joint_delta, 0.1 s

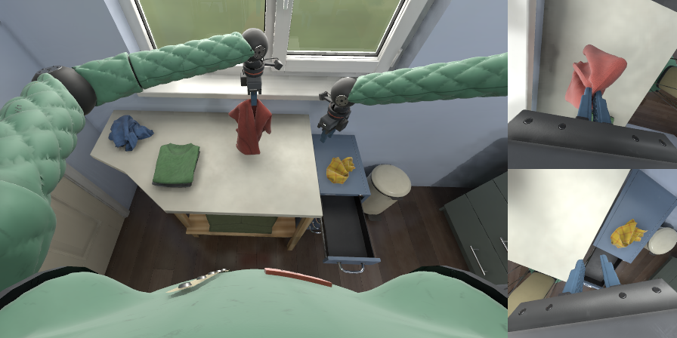R joints 93 51 -122 110 80 -61 23, 693 -285 980, 1 0 -100, 62 -79 0, 30. L joints 73 26 -83 94 74 -90 -20, 794 -3 1068, 0 0 -100, -100 -5 0, 5. Torso joints 888. Base. Head 0 57. Camera 137 -3 1633, 53 0 -85, 0 -100 0

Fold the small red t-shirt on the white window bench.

L500500500500499500500502 B500500500 E500500
